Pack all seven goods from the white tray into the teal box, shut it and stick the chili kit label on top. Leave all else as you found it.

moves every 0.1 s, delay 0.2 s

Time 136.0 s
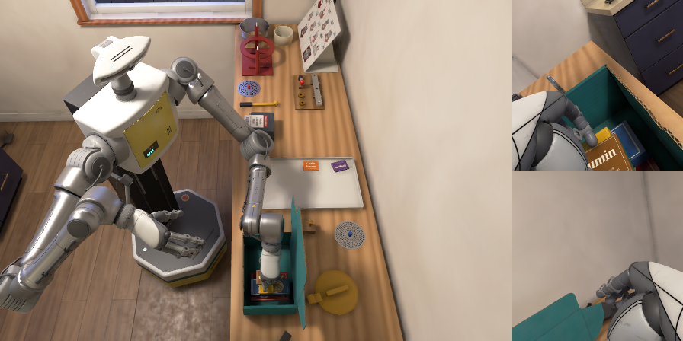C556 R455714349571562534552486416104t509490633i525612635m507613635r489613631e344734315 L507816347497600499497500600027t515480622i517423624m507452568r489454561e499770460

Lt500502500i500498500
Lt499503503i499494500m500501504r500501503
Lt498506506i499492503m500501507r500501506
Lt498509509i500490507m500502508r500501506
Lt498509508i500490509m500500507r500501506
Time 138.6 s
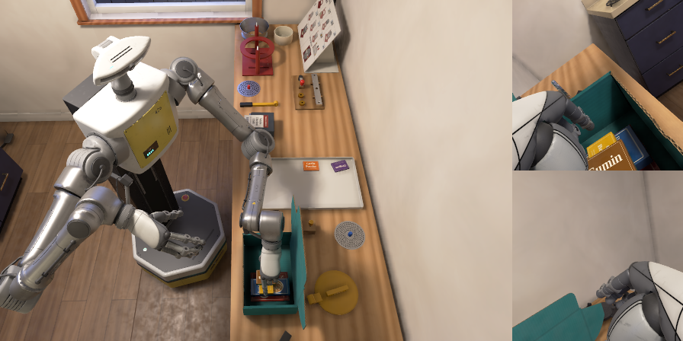C556 R455714349571562534552486416104t509490633i525612635m507613635r489613631e344734315 L507810347497600499497500600073t509510633i516388634m507453580r489456571e501768460

L504486547499502498500
L505497556499502498500
L505501557499502498500
L505502557
L505502556500502499500
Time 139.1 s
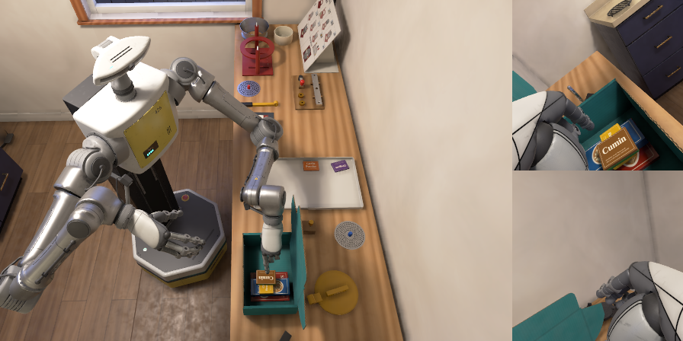C556 R455714349571562534553486416104t509490633i525612635m507613635r489613631e344734315 L509797365500600497499503600073t509510633i516388634m507453580r489456571e510768477

L505503556500502498500
L505503556499502498500
L506503556499502498500
L507504556499502498500
L511505556500501498500
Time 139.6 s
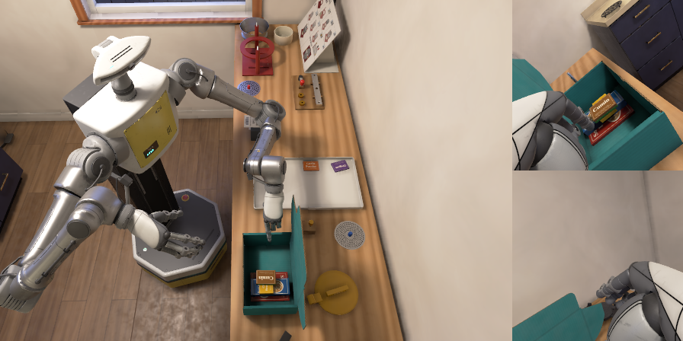C556 R455714349571562534553486416104t509490633i525612635m507613635r489613631e344735316 L512798394504600495502505600073t509510633i516388634m507453580r489456571e513773506

L514507554500501498500
L518509553499501497500
L522510551499500496500
L526511548499500496500
L529511545498500496500
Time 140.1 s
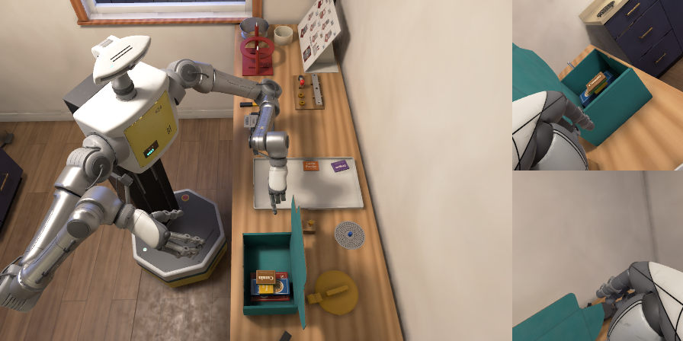C556 R455714349571562534552486416104t509490633i525612635m507613635r489613631e344735316 L519801422509599492505508600073t509510633i516388634m507453580r489456571e510772536

L532513542498499496500
L535515539499498495500
L538515536499498495500
L539516533498498495500
L540516531498498494500
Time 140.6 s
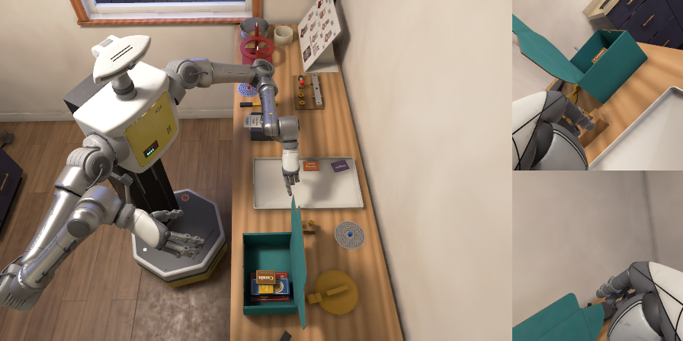C556 R455714349571562534552486416104t509490633i525612635m507613635r489613631e344735316 L536808445517598489504510599073t509510633i516388634m507453580r489456571e503765558

L537515529499498494500e495497509
L529511523499499496500e497499505
L519507515499499497500
L509503507
L502500503
